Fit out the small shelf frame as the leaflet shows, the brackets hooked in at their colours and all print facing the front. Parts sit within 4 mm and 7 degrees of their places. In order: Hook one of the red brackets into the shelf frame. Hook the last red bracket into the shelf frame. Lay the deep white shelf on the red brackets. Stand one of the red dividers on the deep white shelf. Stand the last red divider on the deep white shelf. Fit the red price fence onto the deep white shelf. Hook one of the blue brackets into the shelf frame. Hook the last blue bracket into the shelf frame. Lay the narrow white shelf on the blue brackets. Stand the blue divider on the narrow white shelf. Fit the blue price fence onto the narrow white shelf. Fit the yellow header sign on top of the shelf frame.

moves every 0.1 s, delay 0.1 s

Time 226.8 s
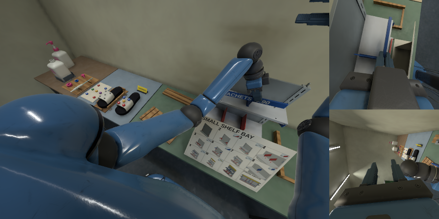C552 R596517353417511554527593523040e612573283 L611597338554581477454505411007e526597316

L517517488501501506500
L510511494501501504500
L504505498
hold
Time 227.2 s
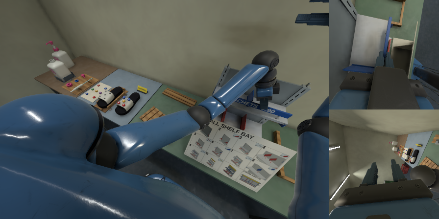C552 R596517353417511554527593523040e612573283 L618604333546586477452502412007e531592311

hold
hold
hold
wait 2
L500503500
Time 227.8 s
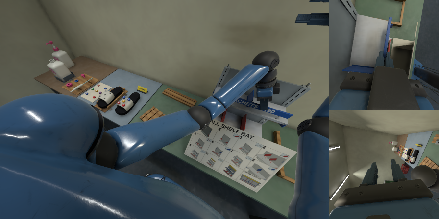C552 R596517353417511554527593523040e612573283 L618604333546586477453502412007e531592310

L500506500
L500509500
L500510500
L500510500
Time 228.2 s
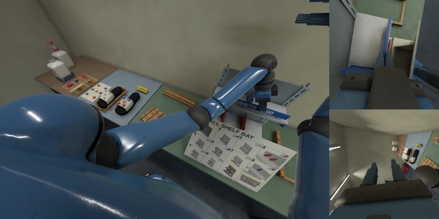C552 R596517353417511554527593523040e612573283 L619607333546586477453502412007e531593310

L500509500
hold
hold
hold
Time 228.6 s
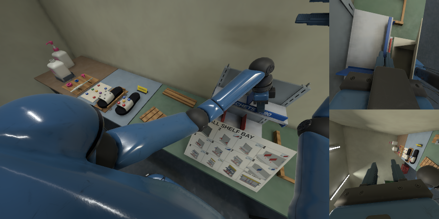C552 R596517353417511554527593523040e612573283 L619609333546586477452502412007e530595310

L500500500
hold
hold
L500500500500500500513
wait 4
